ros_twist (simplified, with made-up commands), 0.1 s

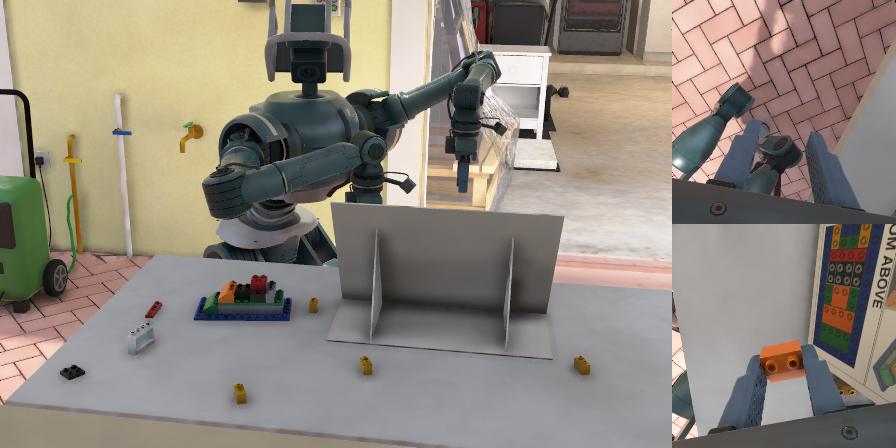R 377 -208 116, 0 0 -100, 73 -69 0, 31. L 388 139 172, -1 0 -100, 61 -80 0, 40. Base. Camera 1402 -1508 737, -61 72 -33, 76 65 1

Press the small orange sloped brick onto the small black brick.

right_twist: {linear: {x: -0.113, y: -0.202, z: 0.002}, angular: {x: 0.00, y: 0.00, z: -0.15}}
right_gripper: {position: 0.000}
left_twist: {linear: {x: 0.000, y: 0.000, z: 0.000}, angular: {x: 0.00, y: 0.00, z: 0.00}}
left_gripper: {position: 0.040}
cmd_vel: {linear: {x: 0.000, y: 0.000}, angular: {z: 0.00}}
